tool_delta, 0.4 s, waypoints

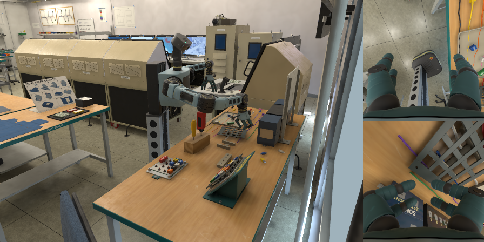R 415 634 1541, 19 98 7, -34 0 94, 24, tips 19 -20 109, 19 20 109, -19 20 109, -19 -20 109. L 235 507 2162, 0 100 1, 70 0 -71, 112, tips 19 66 131, 19 -66 131, -19 -66 131, -19 66 131. Base. Camera 703, 0 35 94, 100 1 0

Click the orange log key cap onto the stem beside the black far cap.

R408573538504499514499t500500500i500500500m500500500r500500500 L500500500500500500500 B500500500
